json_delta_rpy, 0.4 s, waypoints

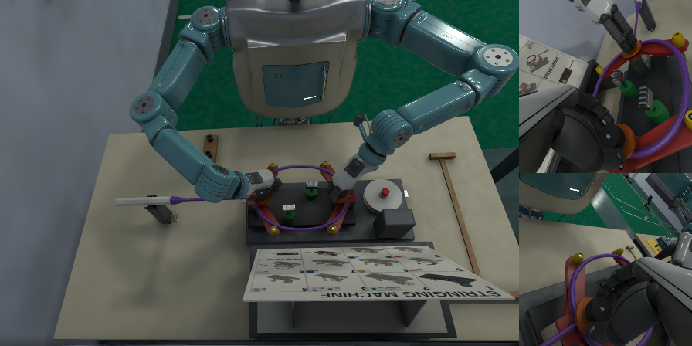R 507 -112 179, 0 0 -100, -44 90 0, 36, tips 15 21 124, 24 72 125, 6 72 125. L 506 105 180, 0 1 -100, -63 77 1, 36, tips 15 -21 125, 24 -73 126, 6 -72 126. Base. Camera 868 -49 972, -47 -8 -88, 0 100 -9

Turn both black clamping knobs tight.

{"right": {"position": {"x": -0.1, "y": 0.3, "z": -0.4}, "rotation": {"roll": -0.4, "pitch": 0.1, "yaw": 23.7}, "grip": 0.17, "thumb": {"thumb_x": 0.0, "thumb_y": 5.0, "thumb_z": 0.0}, "index": {"index_x": 0.0, "index_y": -5.0, "index_z": 0.0}, "middle": {"middle_x": 0.0, "middle_y": -4.0, "middle_z": 0.0}}, "left": {"position": {"x": 1.2, "y": -0.2, "z": -0.2}, "rotation": {"roll": -0.6, "pitch": -0.3, "yaw": 44.2}, "grip": 0.32, "thumb": {"thumb_x": 0.0, "thumb_y": -4.1, "thumb_z": 0.0}, "index": {"index_x": -0.2, "index_y": 4.0, "index_z": 0.0}, "middle": {"middle_x": 0.0, "middle_y": 3.9, "middle_z": 0.0}}, "base": {"forward": 0.0, "left": -0.1, "turn_left": 0.0}}
